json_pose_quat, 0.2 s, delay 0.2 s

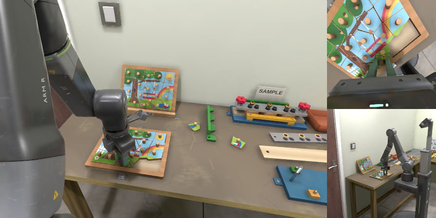R 388 1 833, 0 0 -100, -62 -79 0, 23. Base. Camera 27 -186 1331, 79 12 -60, 16 -99 2
{"arm": {"position": [0.388, 0.001, 0.833], "rotation": [0.000, 0.945, -0.326, 0.001], "gripper": 0.023}, "base": [0.000, 0.000, 0.000]}

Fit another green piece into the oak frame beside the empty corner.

{"arm": {"position": [0.395, -0.007, 0.861]}}
